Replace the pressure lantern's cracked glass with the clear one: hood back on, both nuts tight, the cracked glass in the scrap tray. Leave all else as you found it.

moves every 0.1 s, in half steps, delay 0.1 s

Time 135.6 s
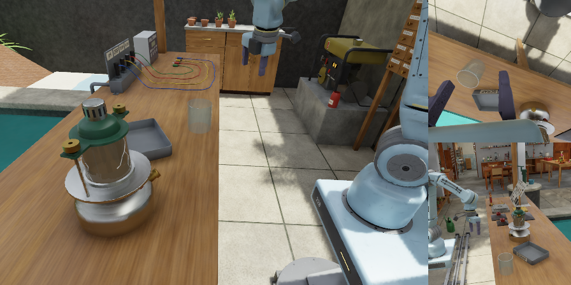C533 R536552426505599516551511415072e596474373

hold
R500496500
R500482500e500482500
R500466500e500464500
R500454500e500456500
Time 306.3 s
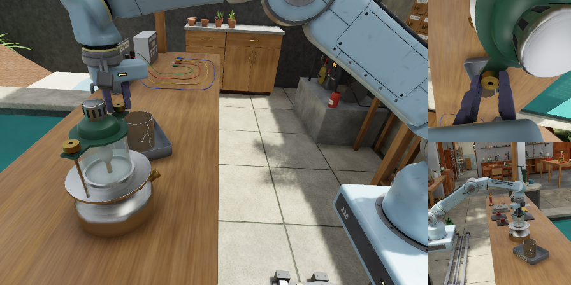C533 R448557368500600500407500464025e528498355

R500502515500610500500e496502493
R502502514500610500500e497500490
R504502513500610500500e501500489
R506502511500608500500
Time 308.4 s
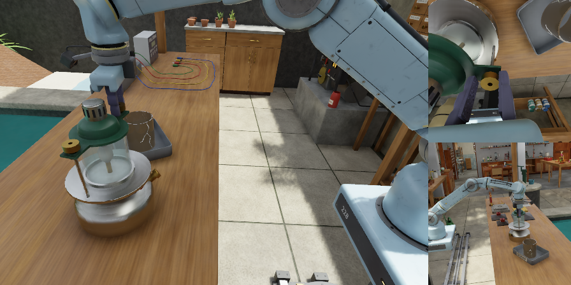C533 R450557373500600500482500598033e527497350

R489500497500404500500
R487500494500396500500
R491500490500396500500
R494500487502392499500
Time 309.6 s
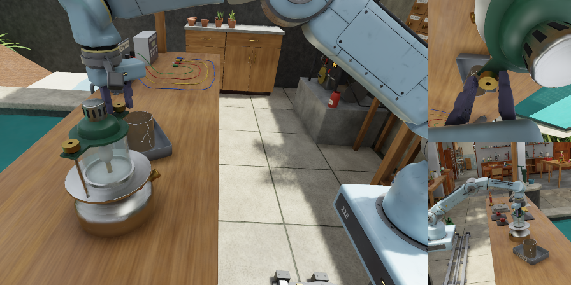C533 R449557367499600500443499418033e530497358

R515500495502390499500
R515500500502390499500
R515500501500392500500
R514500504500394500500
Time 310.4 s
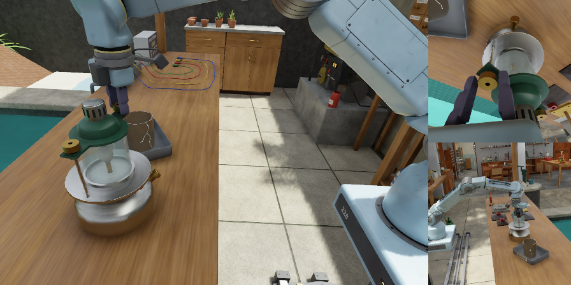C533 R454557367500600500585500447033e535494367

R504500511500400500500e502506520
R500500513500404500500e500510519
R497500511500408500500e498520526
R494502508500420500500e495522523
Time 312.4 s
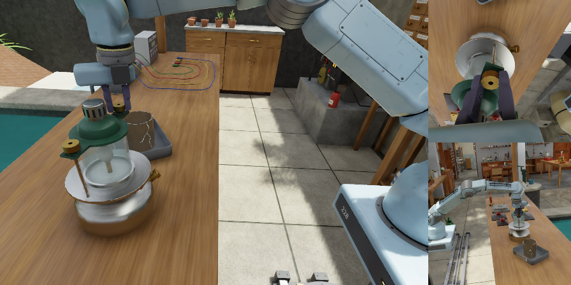C533 R454557370500600500594500534023e535498372

R499498492500602500500
R498498492500602500500
R496498495500600500500
R494500496500604500500
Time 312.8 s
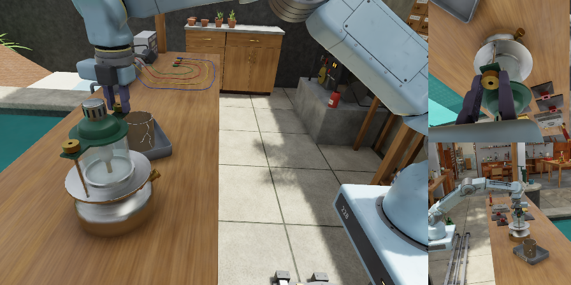C533 R454557368500600500589500454023e534495366

R494500496500604500500
R493500498500606500500e493502483
R491500499500606500500
R492500501500606500500
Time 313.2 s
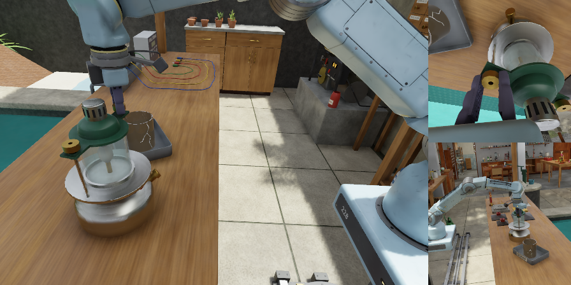C533 R452557367500600500531500405023e532495362

R492500502500606500500
R491500505500606500500
R492500507500610500500
R492500509500610500500e491508492
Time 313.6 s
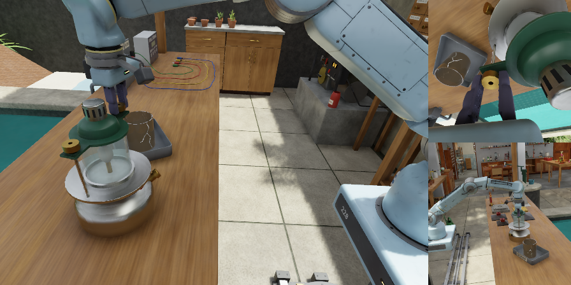C533 R450557367500600500453500412023e530497357

R495500510500610500500
R495500512500610500500
R497500511500608500500
R500500513501610502500
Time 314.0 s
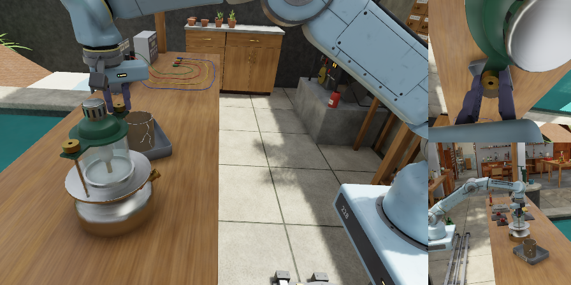C533 R448557369500600500403500475023e528498355

R502500512501610502500
R504500511499608503500
R505500509499606503500
R507500508501604502500
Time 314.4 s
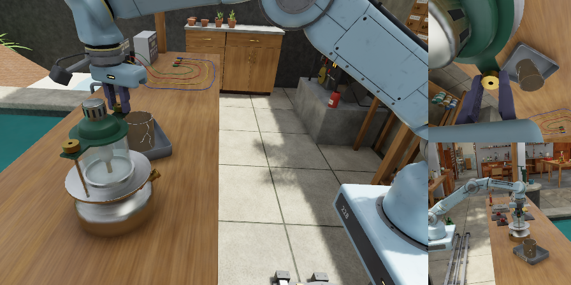C533 R449557371500600500416500554023e527498352

R506500506500606500500
R508500504501600502500
R505500503501584502500e505492490
R504500501500564500500
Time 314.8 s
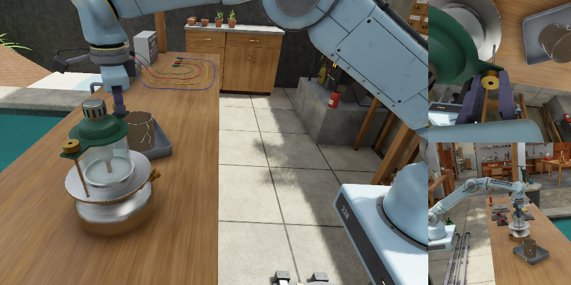C533 R451557372500600500476500597023e528496349

R501500502501534502500
hold
hold
R498498501500498500510
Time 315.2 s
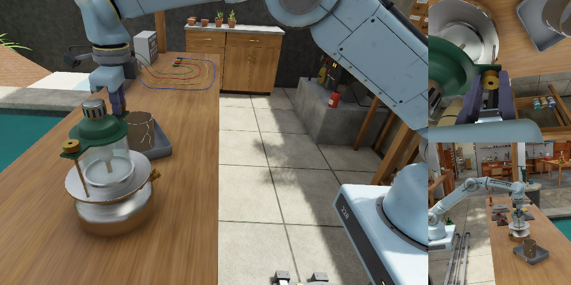C533 R451557372500600500498500600023e528496348

hold
R498500501
hold
hold
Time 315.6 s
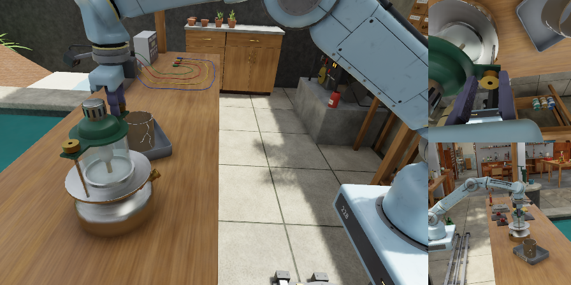C533 R451557373500600500497500600033e528496348

R498500501500484500500
R496500506500460500500
R491500505500432500500
R487500500500408500500
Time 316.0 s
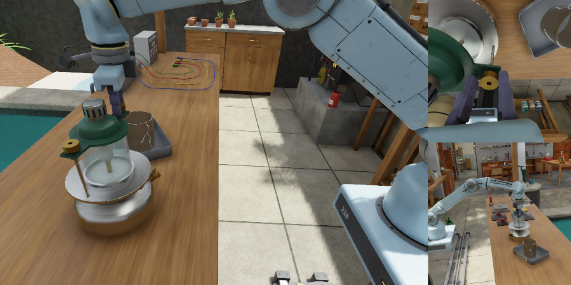C533 R450557373500600500469500595033e527497350

R487500494502396499500
R489500491502392499500
R493500490500392500500
R494500487500392500500
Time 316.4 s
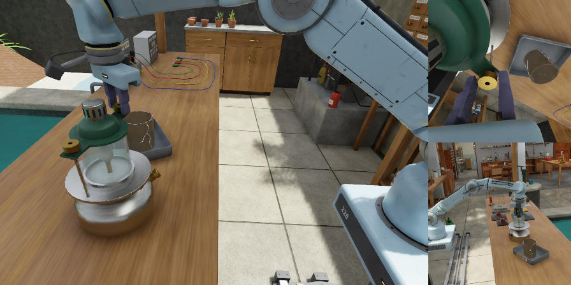C533 R448557372500600500410500544033e527499353

R497500484500394500500
R500500485501394497500
R502500487502392499500
R506502486500390500500e510492518
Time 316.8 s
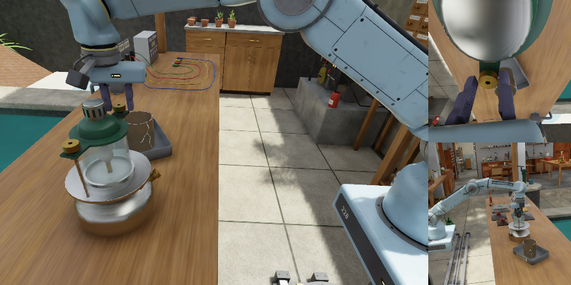C533 R447557368500600500406500466033e527499355

R510500486500390500500e512488519
R512498490500390500500e514486517
R512498492502388499500
R515500495502390499500
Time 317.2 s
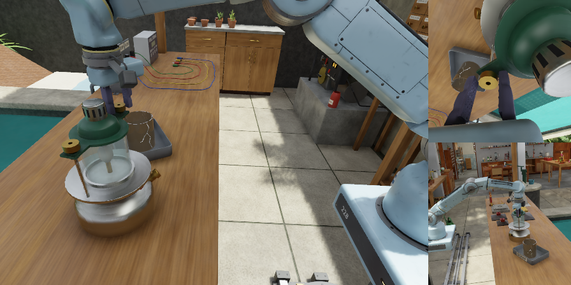C533 R450557366500600500463500407033e530496359

R516502497500392500500
R515500500500392500500
R514498506500394500500
R513500506500394500500
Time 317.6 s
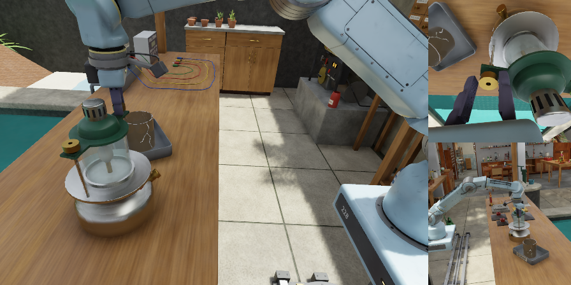C533 R453557366500600500542500409033e533494363

R511500509500394500500
R509500510500398500500e509504527
R506500511500400500500e507506527
R504500513500400500500e505506523
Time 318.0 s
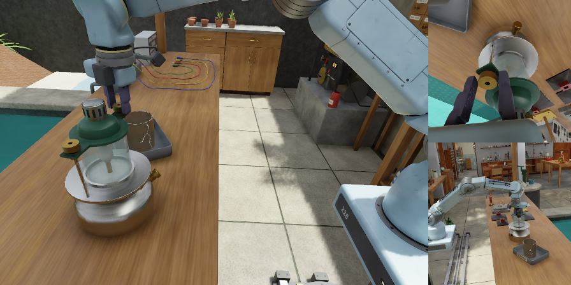C533 R455557368500600500594500465033e535494368

R502500512500400500500e503514530
R498502513500398500500e500532546
R494502514500404500500e497542549
R493502511500420500500e495530529
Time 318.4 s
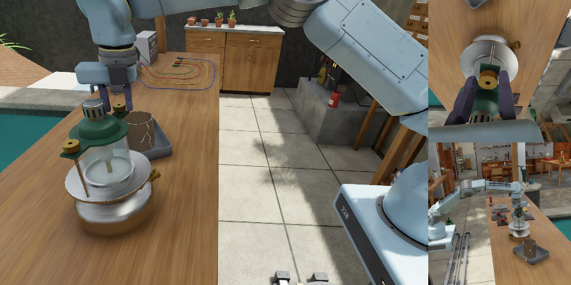C533 R454557371500600500593500538033e535500376

R495500504500442500500e494516508
R496498499500468500500
hold
hold
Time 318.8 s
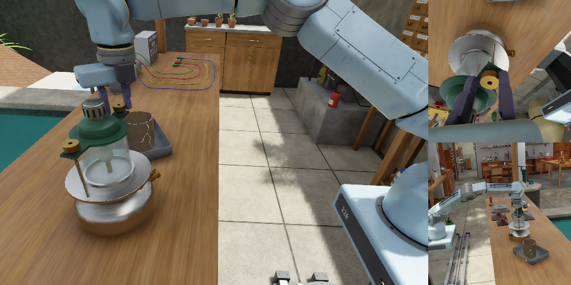C533 R454557371500600500579500562033e534502377

R500502500500500500484
hold
hold
hold
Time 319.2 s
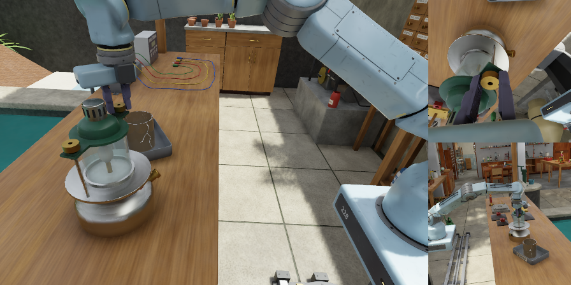C533 R453557371500600500578500562024e534502377

hold
hold
R503500501500502500490
R502500499500520500500
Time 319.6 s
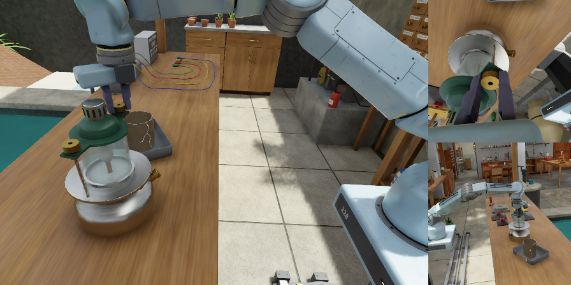C533 R453557371500600500579500562024e534502377

R503500497500544500500
R502500493500568500500e500482481
R501500491500588500500e500468460
R501498491500600500500e499468456
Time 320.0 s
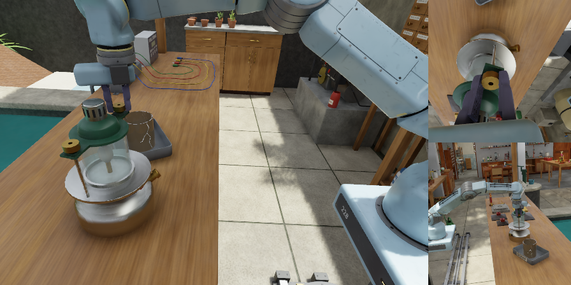C533 R454557370500600500596500528023e535501376

R499498492500600500500e498480469
R498498492500600500500e498490480
R496498493500600500500e496494482
R496498493500600500500e492496482
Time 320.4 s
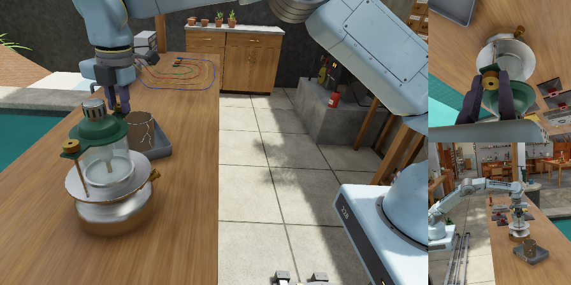C533 R454557368500600500584500446023e534496368

R492498494500602500500e492500482
R492498496500602500500
R491498499500604500500
R489498499500606500500
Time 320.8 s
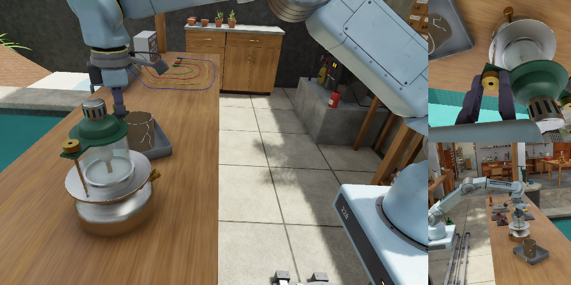C533 R452557367500600500522500402023e532495363

R490498501500606500500
R489498506500606500500
R490498507498608501500
R490498509498612501500
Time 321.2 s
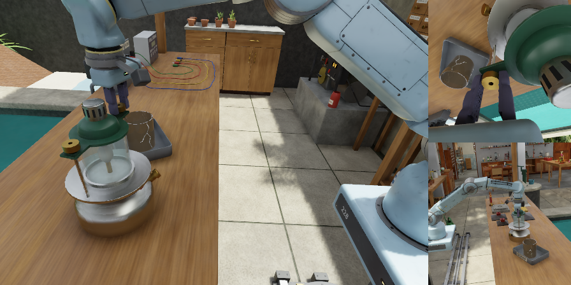C533 R450557367500600500454500411023e531496360

R493500511500610500500e491508492
R495500512500612500500e494506496
R496500514500610500500
R500500513501610502500
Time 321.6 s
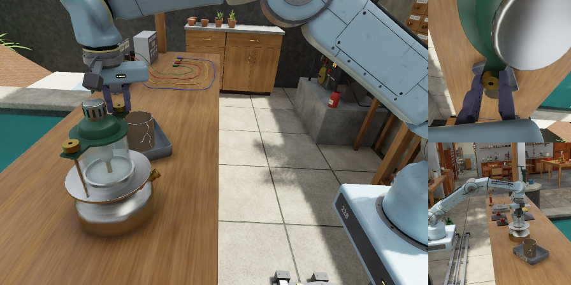C533 R448557369500600500401500485023e528498356

R502500514501608502500
R504500513500608500500
R506500511500606500500
R507500510501604502500
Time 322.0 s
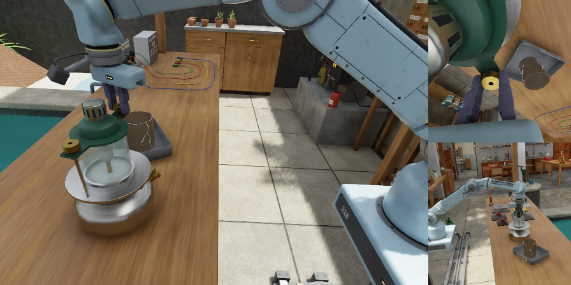C533 R449557371500600500421500562023e528498353

R509500508501602502500
R508500506500594500500
R508500504500576500500
R505500503500546500500
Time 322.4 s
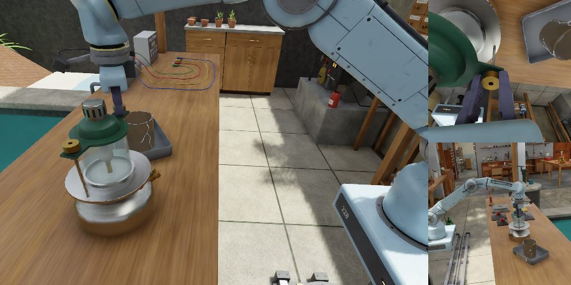C533 R450557372500600500472500596023e528497351

R503500501500520500500e503498503
hold
hold
R501500502500500500510
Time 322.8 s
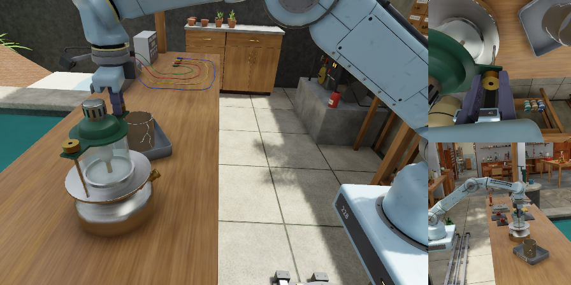C533 R451557372500600500486500599023e528496350

hold
R500500500
hold
hold
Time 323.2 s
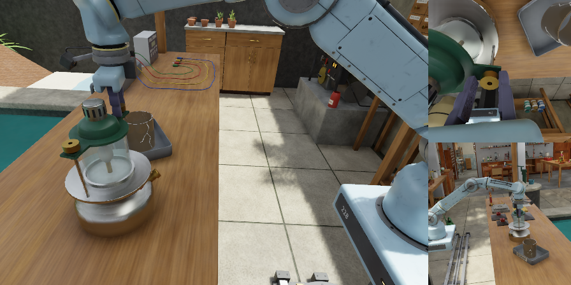C533 R451557373500600500487500599033e528496350

R496500501500484500500
R494500506500458500500
R491500505500432500500
R489500499500410500500
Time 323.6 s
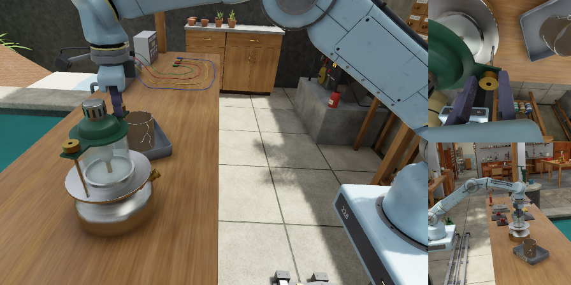C533 R450557373500600500466500594033e528497351

R489500491500398500500
R490500488502392499500
R494500487502392499500
R496500487500392500500
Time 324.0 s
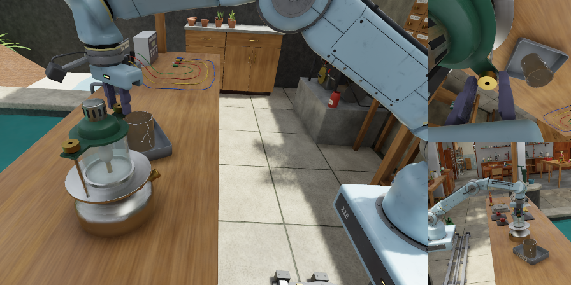C533 R447557371500600500406500534033e527500354

R498500486500394500500
R501500485500392500500
R506500486502390499500e507494517
R508500487502386499500e510492518
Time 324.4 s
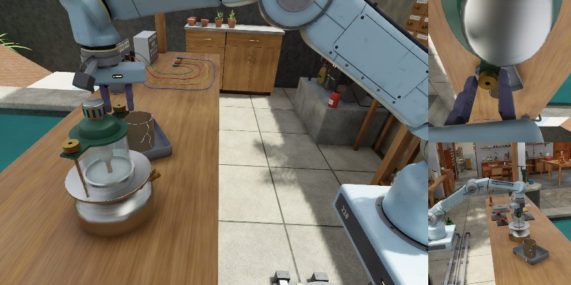C533 R448557368500600500411500455033e528499357

R509498489500388500500e511490515
R512500490500386500500e511488515
R515500493502388499500e514488517
R515500495502390499500e514488519
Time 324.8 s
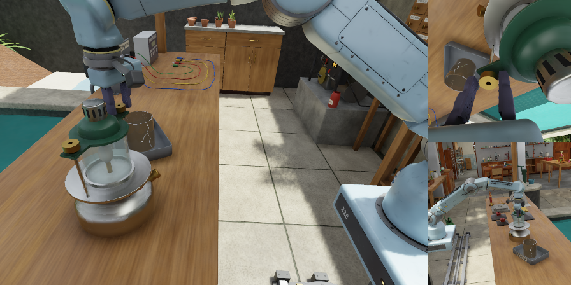C533 R450557366500600500475500403033e531496360

R515500500500394500500
R514500504500394500500
R514500506500394500500
R513500506500396500500
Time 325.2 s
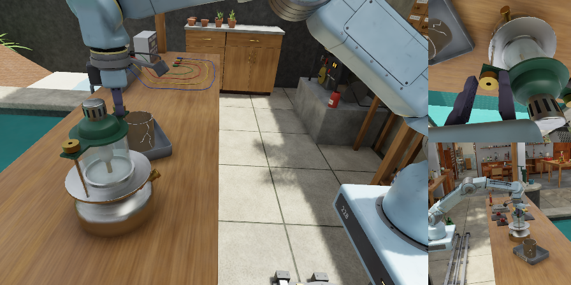C533 R453557366500600500552500415033e534495365

R509500510500396500500
R508500512500400500500
R506500513500398500500
R502500514500400500500
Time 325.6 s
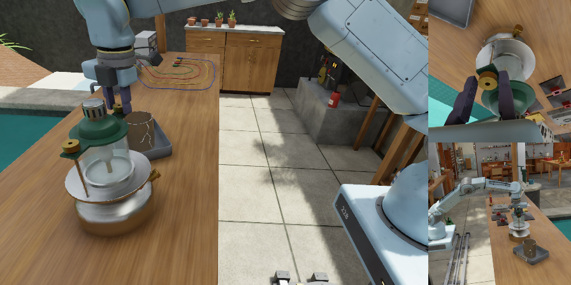C533 R455557369500600500597500475033e536495369

R498500513500400500500e498514521
R495500512500408500500e497520524
R494500508500426500500e495518518
R495500504500448500500
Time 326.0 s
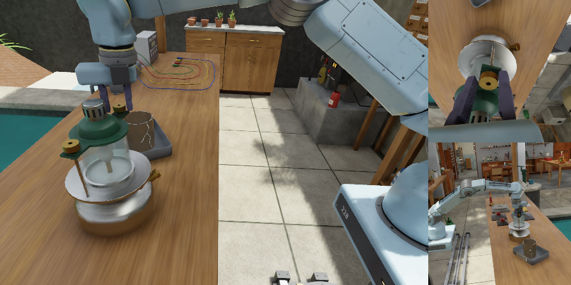C533 R454557371500600500592500540033e535498373

R496500501500474500500
hold
R500500500
hold
R500500500500500500484
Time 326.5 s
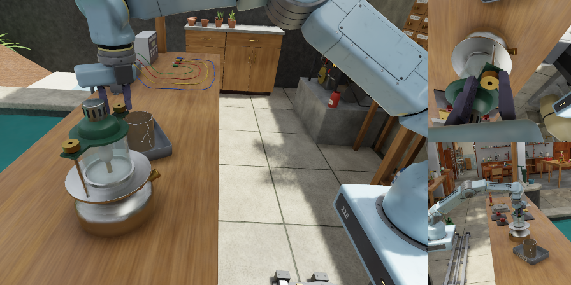C533 R454557371500600500586500551033e535499374

R500500500
hold
hold
hold
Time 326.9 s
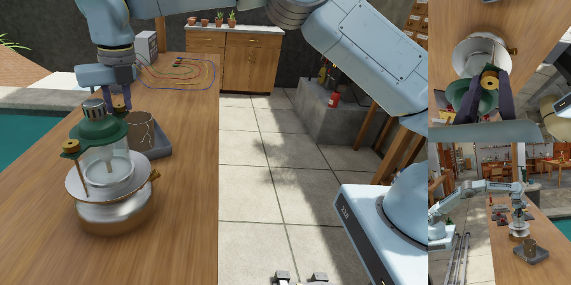C533 R454557371500600500586500551025e535499373

hold
R502500499500512500490
R501500497500536500500
R500500494500562500500
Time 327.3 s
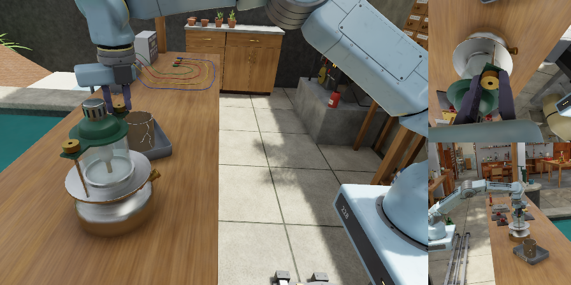C533 R454557371500600500591500540024e535498373

R499500492500584500500e498486475
R499500492500594500500
R497500490500600500500
R496500493500600500500
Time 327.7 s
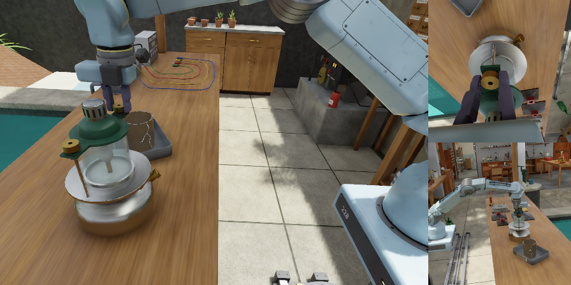C533 R454557369500600499597500474024e535496368

R494500494500604500500
R492500494500604500500
R491500497500606500500
R491500497500606500500
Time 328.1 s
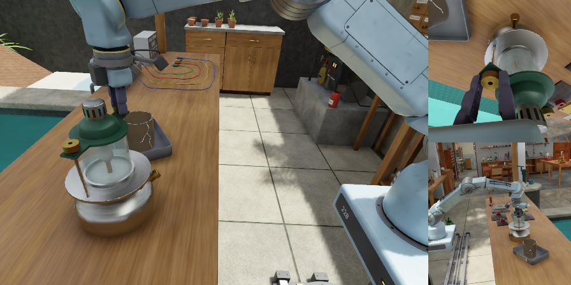C533 R453557367500600499551500414024e533495363

R489500499500606500500e489506485
R488500502500610500500
R489500506500608500500
R490500507500610500500
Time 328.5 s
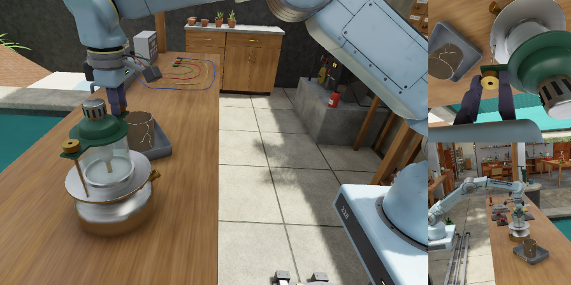C533 R450557366500600500473500404024e531496359

R490500509500612500500
R493500511498612501500
R495500512498610501500
R498500513498610501500
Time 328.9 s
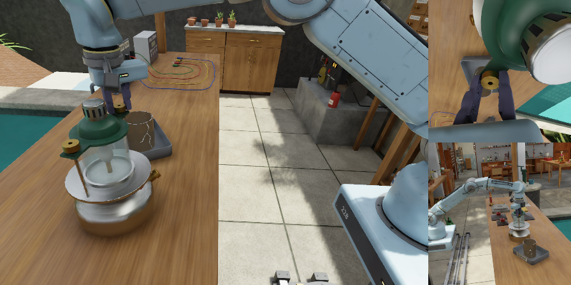C533 R449557368500600500416500446024e529497356

R500500513498612501500
R502500514500610500500e499502496
R504500511500608500500
R506500511501610502500
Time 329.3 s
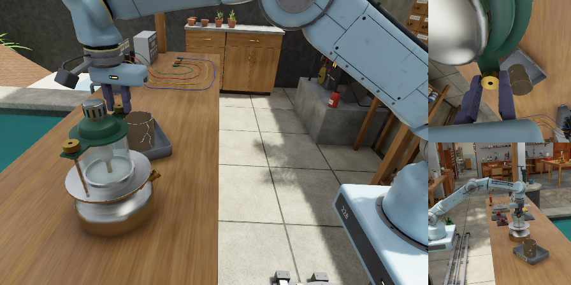C533 R448557371500600500406500535024e527498354

R507500510501608502500
R509500508501606502500
R510500505501604502500
R509500503501594502500
